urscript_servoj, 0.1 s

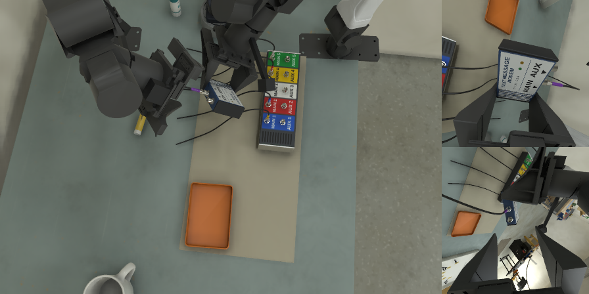R joints 29 10 68 77 51 -4, 307 -42 271, -2 72 -70, -66 51 54, 75. L joints 65 -17 124 35 98 -110, 268 7 167, 39 -49 -78, 1 -84 54, 60. Camera 614 36 929, -29 -2 -96, -5 100 -1
servoj([0.5076, 0.1725, 1.1787, 1.3451, 0.8830, -0.0654]) # right
rq_move(0) # right
servoj([1.1366, -0.2910, 2.1580, 0.6126, 1.7141, -1.9268]) # left
rq_move(52) # left

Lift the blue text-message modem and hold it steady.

rq_move(87) # left
